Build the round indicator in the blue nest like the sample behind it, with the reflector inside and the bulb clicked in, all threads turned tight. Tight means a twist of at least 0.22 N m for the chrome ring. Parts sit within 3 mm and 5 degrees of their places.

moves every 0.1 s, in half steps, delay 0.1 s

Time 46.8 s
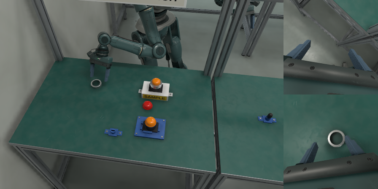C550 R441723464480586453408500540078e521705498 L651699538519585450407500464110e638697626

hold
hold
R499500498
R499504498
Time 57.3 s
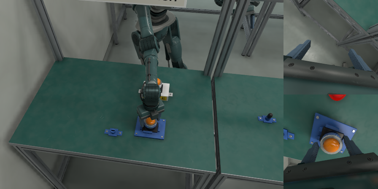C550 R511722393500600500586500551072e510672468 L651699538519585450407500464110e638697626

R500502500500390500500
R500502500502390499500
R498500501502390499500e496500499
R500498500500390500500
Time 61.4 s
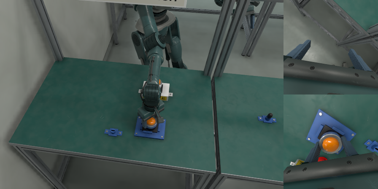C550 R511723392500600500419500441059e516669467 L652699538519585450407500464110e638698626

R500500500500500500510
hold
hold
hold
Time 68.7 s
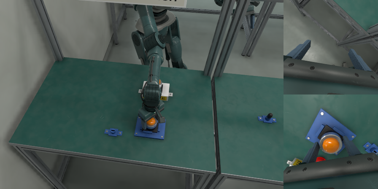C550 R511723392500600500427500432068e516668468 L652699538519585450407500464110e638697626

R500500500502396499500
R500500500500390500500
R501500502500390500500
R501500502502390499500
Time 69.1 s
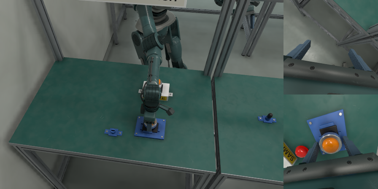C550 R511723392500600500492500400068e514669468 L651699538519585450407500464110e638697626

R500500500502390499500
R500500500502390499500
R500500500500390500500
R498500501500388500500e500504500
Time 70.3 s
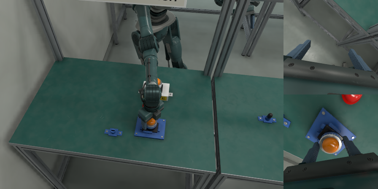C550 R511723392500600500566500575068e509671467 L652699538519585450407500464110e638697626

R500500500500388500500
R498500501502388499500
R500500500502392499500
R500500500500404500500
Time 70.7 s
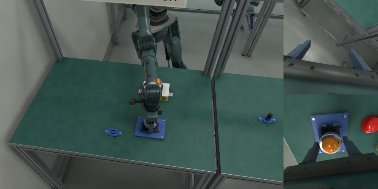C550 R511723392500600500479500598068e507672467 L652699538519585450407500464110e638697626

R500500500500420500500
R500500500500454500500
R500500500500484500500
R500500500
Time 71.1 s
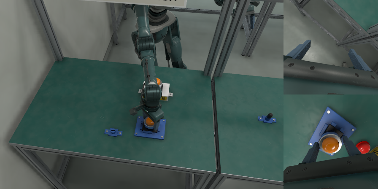C550 R511723392500600500437500578068e506673467 L652699538519585450407500464110e638697626

hold
R500500500500500500486
R500500500
hold
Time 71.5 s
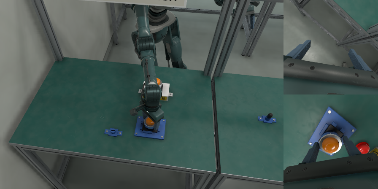C550 R511723392499600500436500577065e506673467 L652699538519585450407500464110e638697626

hold
R500500500500506500500
R500500500500534500494
R500500500500564500500
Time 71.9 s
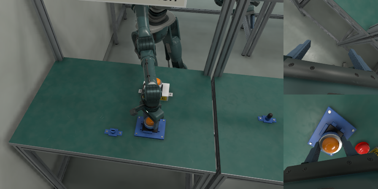C550 R511723392500600500440500580059e506672467 L652699538519585450407500464110e638697626

R500500500500588500500e516498503
R500500500498604501500
R500500500498610501500
R500500500500610500500
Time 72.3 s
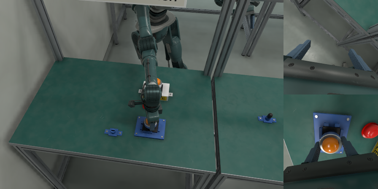C550 R511723392500600500505500600059e509672467 L652699538519585450407500464110e638698626

R500500500500610500500
R500500500498610501500
R500500500498612501500
R500500500500612500500
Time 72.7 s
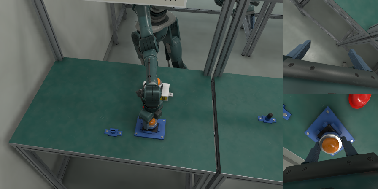C550 R511723392500600500570500572059e510672467 L652699538519585450407500464110e638698626

R500502500500610500500
R500500500500610500500
R500500500501610502500
R500500500499610503500
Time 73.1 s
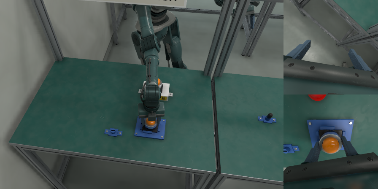C550 R511724392501600500600499496059e511671467 L652699538519585450407500464110e638698626

R500500500498610501500
R500502500498610501500
R500500500500612500500
R500500500500612500500
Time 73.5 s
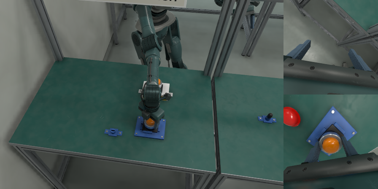C550 R511724392500600500565500424059e513671467 L652699538519585450407500464110e638698626

R500500500500610500500
R500500500498612501500
R500500500498612501500
R500500500500608500500e511488500
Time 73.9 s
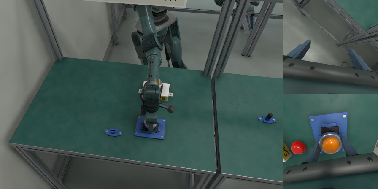C550 R511724392500600500486500401059e514670467 L651699538519585450407500464110e638698626

R500500500500596500500
R502500499500580500500
R502500499500546500500
R500500500500516500500
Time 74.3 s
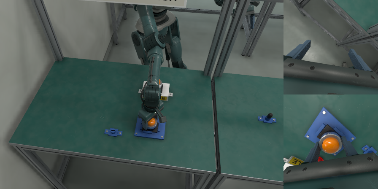C550 R511724392500600500424500435059e516668467 L651699538519585450407500464110e638697626

hold
hold
R502500499500500500510
R502500499500500500509
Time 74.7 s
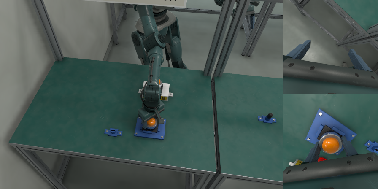C550 R511724392500600500420500440059e516668467 L651699538519585450407500464110e638697626

R500500500
hold
R500500500500494500500
R500500500500466500500
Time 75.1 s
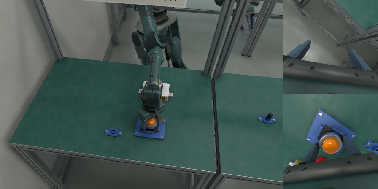C550 R511724392500600500420500440068e516668467 L652699538519585450407500464110e638697626

R500500500500434500500
R500500500500412500500
R498500501500398500500
R498500501502390499500
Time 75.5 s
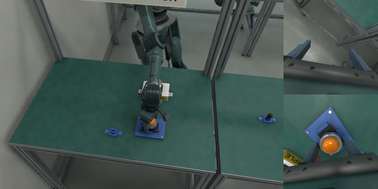C550 R511724392500600500452500412068e515669467 L652699538519585450407500464110e638697626

R500500500502390499500
R500500500502390499500
R501502502502390499500
R501502502502388499500
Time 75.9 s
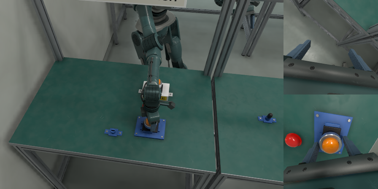C550 R511724392500600500542500409068e513670467 L652699538519585450407500464110e638697626

R500500500500388500500
R499498498500390500500
R500500500502390499500
R500502500502390499500
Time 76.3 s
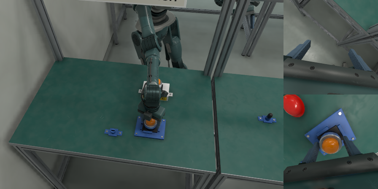C550 R511724392500600500592500461068e512671468 L652699538519585450407500464110e638697626

R500502500502388499500
R500500500502390499500
R498498501500390500500
R500500500500390500500
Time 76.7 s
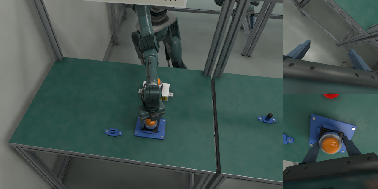C550 R511724392500600500586500551068e509672467 L652699538519585450407500464110e638697626

R500500500502390499500e496500501
R500500500502390499500
R500500500500390500500
R498502501500390500500
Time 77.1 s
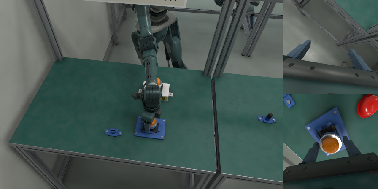C550 R511724392500600500530500595068e509672467 L652699538519585450407500464110e638698626

R500500500502392499500
R500500500502402499500
R500500500500420500500
R500500500500454500500
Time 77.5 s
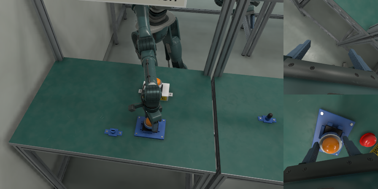C550 R511724392500600500447500585068e506673467 L652699538519585450407500464110e638698626

hold
hold
R500500500500500500500
hold
R500500500500500500484
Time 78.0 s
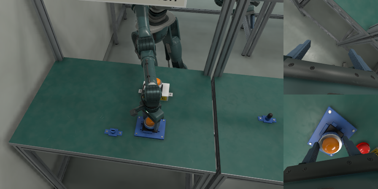C550 R511724392500600500436500577068e506673467 L652699538519585450407500464110e638698626

hold
hold
hold
R500500500500506500500
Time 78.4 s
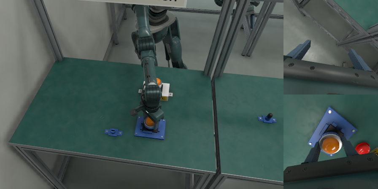C550 R511724392500600500436500577059e506673467 L652699538519585450407500464110e638698626

R500500500500530500492
R500500500500558500500
R500500500498582501500
R500500500498600501500
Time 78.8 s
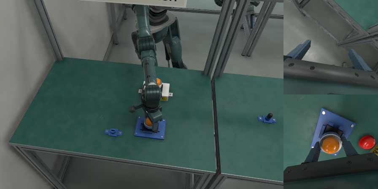C550 R511724392500600500462500592059e507672467 L652699538519585450407500464110e638698626

R500500500500608500500
R500500500500608500500e515492499
R500500500498608501500
R500500500498610501500
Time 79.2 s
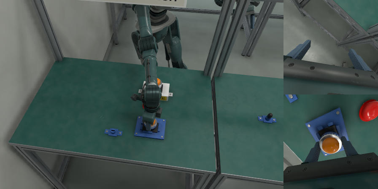C550 R511724392500600500540500592059e509672467 L652699538519585450407500464110e638697626

R500500500500610500500
R500500500500610500500
R500500500500610500500
R500500500499608503500
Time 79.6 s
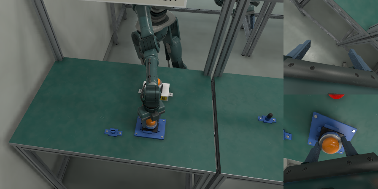C550 R511724392501600500595499533059e510671467 L652699538519585450407500464110e638697626

R500500500499610503500
R500502500500610500500
R500502500500610500500
R500500500498608501500
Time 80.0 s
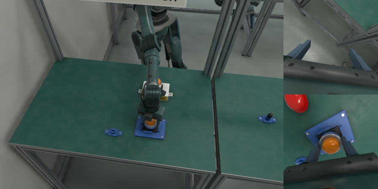C550 R511724392500600500588500453059e512671467 L652699538519585450407500464110e638697626

R500500500498608501500
R500500500500610500500
R500500500500610500500
R500500500500610500500
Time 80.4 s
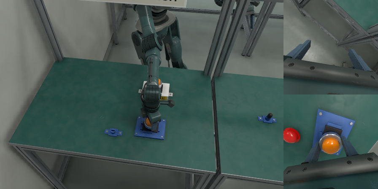C550 R511724392500600500526500403059e513670467 L652699538519585450407500464110e638697626

R500500500498608501500
R500500500498606501500
R500500500500592500500
R500500500500572500500e508490499
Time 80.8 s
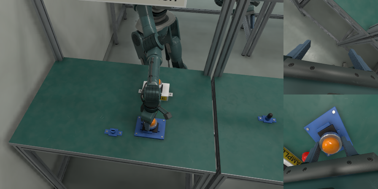C550 R511724392500600500449500414059e515670468 L652699538519585450407500464110e638697626

R502500499500554500500
R502500499500540500500
R500500500500524500500
hold
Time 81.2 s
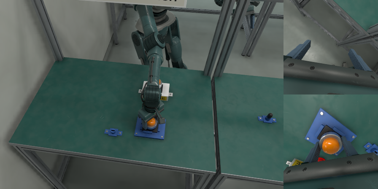C550 R511724392500600500422500438059e515668467 L651699538519585450407500464110e638697626

hold
R500500500500504500521
hold
hold
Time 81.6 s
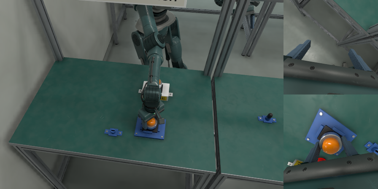C550 R511724392500600500421500439064e515668467 L652699538519585450407500464110e638697626

hold
hold
hold
R500496500
R500478500
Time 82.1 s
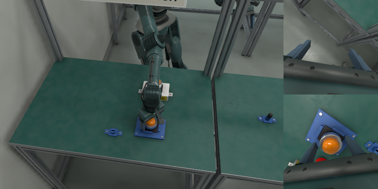C550 R511724392500600500420500440080e515668467 L652699538519585450407500464110e638697626

R501456502497498499500
R501434508491498499500
R501422515485496499500
R498436526477492500500
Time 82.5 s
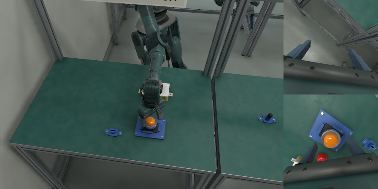C550 R511716393501600497421499439080e520669469 L651699538519585450407500464110e638697626

R497456533470490500500
R498470537468490499500
R498476537468492499500
R498482530475494500500
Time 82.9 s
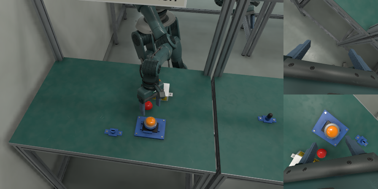C550 R511704400502597476425486436080e532679479 L652699538519585450407500464110e638697626

R498486520483496500500
R497492510491498499500
hold
hold
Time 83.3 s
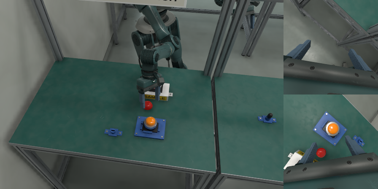C550 R510701405504593462427477436080e536685486 L652699538519585450407500464110e638697626

hold
hold
hold
hold
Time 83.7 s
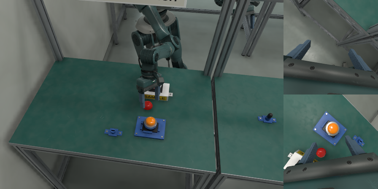C550 R510701405504593463427477436080e536685486 L652699538519585450407500464110e638697626

hold
hold
hold
